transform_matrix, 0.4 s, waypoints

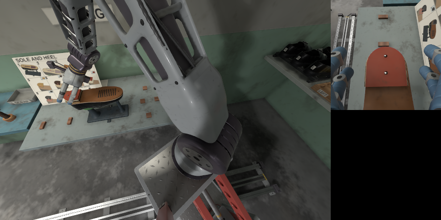R 833 305 242, 30 64 -71, 91 -43 0, 113, tips 18 -65 147, 18 64 147, -18 63 148, -18 -62 148. Base. Camera 241 148 644, 45 -33 -83, -60 -80 0
matrix: 0.299 0.905 0.302 0.833 0.642 -0.425 0.638 0.305 0.706 0.003 -0.708 0.242; gripper: 0.113; thumb: 0.018 -0.065 0.147; index: 0.018 0.064 0.147; middle: -0.018 0.063 0.148; ring: -0.018 -0.062 0.148
base: 0.000 0.000 0.000

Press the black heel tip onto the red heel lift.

matrix: 0.299 0.905 0.302 0.833 0.642 -0.425 0.638 0.305 0.706 0.003 -0.708 0.260; gripper: 0.114; index: 0.018 0.065 0.147; middle: -0.018 0.065 0.147; ring: -0.018 -0.065 0.147
